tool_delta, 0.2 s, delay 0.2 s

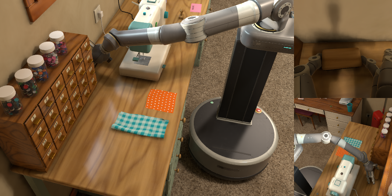R -331 996 1253, -58 76 27, 36 -6 93, 103, tips 0 -68 177, 30 116 165, 0 58 179, -30 115 164. Camera 1022, -1 71 70, 100 1 0

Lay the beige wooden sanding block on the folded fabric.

R502500496500500500485t500523500i500492506m500467495r500487508
